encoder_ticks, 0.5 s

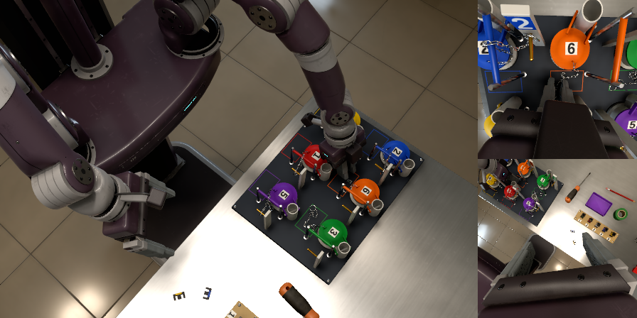R joints 9 -8 -5 148 36 34 98, 324 -158 301, 33 28 -90, 69 -73 3, 94. L joints 9 15 76 65 39 9 -57, 465 232 16, 30 -5 -95, -17 -99 0, 14. Torso joints 755. Base. Camera 616 -226 1121, -30 27 -92, 76 65 -6
2156,1954,1990,3730,2463,2430,3165,94,2153,2223,2910,2788,2496,2150,1398,14,755,0,0,2048

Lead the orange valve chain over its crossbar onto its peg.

2155,1955,1990,3730,2463,2430,3166,94,2153,2227,2909,2785,2496,2150,1398,0,755,0,0,2048
